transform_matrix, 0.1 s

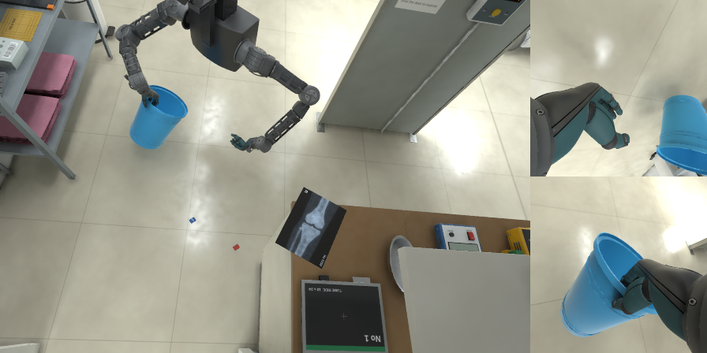R 430 -168 402, 41 -6 -91, -90 12 -42, 0, tips 15 41 124, 22 52 125, 4 54 125, -12 55 120. L 251 301 324, -2 -100 -8, -4 -8 100, 39, tips 15 -19 124, 21 -73 126, 4 -73 125, -12 -74 122. Base. Camera 1066 816 1910, -42 -13 -90, -57 81 15
right matrix: -0.135 -0.901 0.413 0.430 -0.991 0.122 -0.057 -0.168 0.001 -0.417 -0.909 0.402; gripper: 0.000; thumb: 0.015 0.041 0.124; index: 0.022 0.052 0.125; middle: 0.004 0.054 0.125; ring: -0.012 0.055 0.120
left matrix: 0.999 -0.042 -0.022 0.251 -0.025 -0.083 -0.996 0.301 0.040 0.996 -0.084 0.324; gripper: 0.039; thumb: 0.015 -0.019 0.124; index: 0.021 -0.073 0.126; middle: 0.004 -0.073 0.125; ring: -0.012 -0.074 0.122
base: 0.000 0.000 0.000

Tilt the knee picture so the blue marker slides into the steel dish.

right matrix: -0.135 -0.901 0.413 0.434 -0.991 0.123 -0.056 -0.166 0.000 -0.417 -0.909 0.404; thumb: 0.016 0.063 0.115; index: 0.019 0.033 0.114; middle: 0.004 0.049 0.123; ring: -0.012 0.051 0.118
left matrix: 0.999 -0.044 -0.021 0.255 -0.025 -0.084 -0.996 0.303 0.042 0.995 -0.085 0.325; ring: -0.013 -0.075 0.121
base: -0.009 -0.007 -0.021
